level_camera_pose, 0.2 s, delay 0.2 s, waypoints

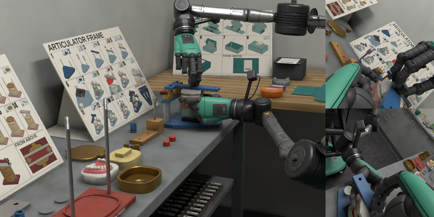R 86 341 1545, 0 100 1, 14 1 -99, 24, tips 14 27 124, 24 65 125, 7 66 125, -10 40 66, -21 39 59. L 84 394 1536, -49 1 87, 87 0 49, 43, tips 14 -8 124, 14 -86 125, 6 -45 63, -10 -43 56, -22 -42 51. Base. Camera 479, 0 27 96, 100 1 0
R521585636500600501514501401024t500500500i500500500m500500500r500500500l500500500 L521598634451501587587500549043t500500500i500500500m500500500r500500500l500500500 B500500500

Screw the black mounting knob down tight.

R521585637501600502464502407006t503522493i499489497m499490496r500500495l501501495 L521598634451500587587501549028t504481499i502519499l501501501
